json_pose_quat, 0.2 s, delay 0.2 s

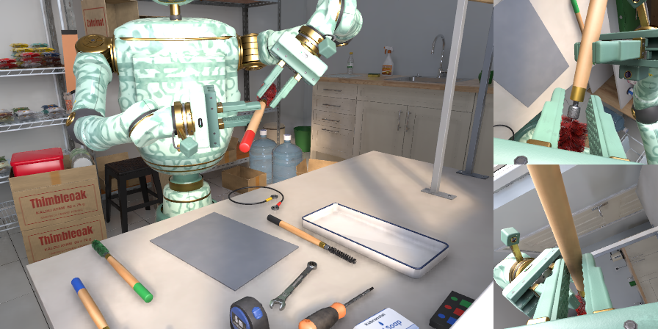R 605 104 340, 9 99 6, -21 7 -98, 15. L 565 145 362, -6 -64 -77, -18 -75 64, 24. Base. Camera 1294 -78 462, -93 22 -31, 24 97 -2
{"right": {"position": [0.605, 0.104, 0.340], "rotation": [0.725, -0.679, 0.103, 0.045], "gripper": 0.015}, "left": {"position": [0.565, 0.145, 0.362], "rotation": [0.341, 0.935, -0.097, 0.002], "gripper": 0.024}, "base": [0.000, 0.000, 0.000]}

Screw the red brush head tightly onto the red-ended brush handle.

{"right": {"rotation": [0.726, -0.679, 0.103, 0.045], "gripper": 0.000}, "left": {"position": [0.564, 0.149, 0.350], "rotation": [0.671, 0.734, 0.050, -0.088]}}
